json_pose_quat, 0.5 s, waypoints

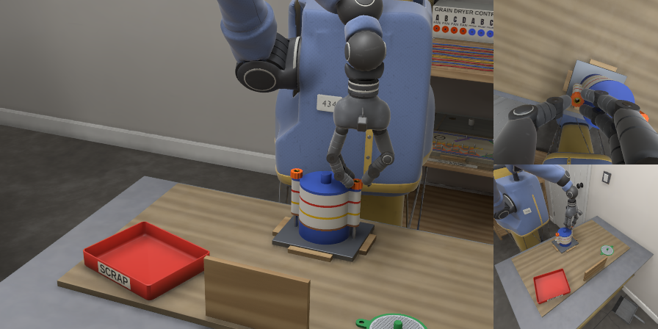R 576 46 173, 1 0 -100, 0 -100 0, 14, tips 0 -19 175, 15 18 178, -15 17 177. Base. Camera 2094 103 874, -90 -17 -41, -18 98 -1
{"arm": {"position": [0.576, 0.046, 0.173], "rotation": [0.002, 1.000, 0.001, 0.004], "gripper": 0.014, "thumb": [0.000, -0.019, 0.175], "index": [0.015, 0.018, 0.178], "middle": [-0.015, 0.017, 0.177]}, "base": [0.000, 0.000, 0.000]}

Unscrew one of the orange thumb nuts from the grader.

{"arm": {"position": [0.574, 0.044, 0.171], "rotation": [-0.001, 0.879, 0.478, 0.001], "gripper": 0.000, "thumb": [0.000, -0.016, 0.174], "index": [0.015, 0.016, 0.177], "middle": [-0.015, 0.016, 0.177]}}
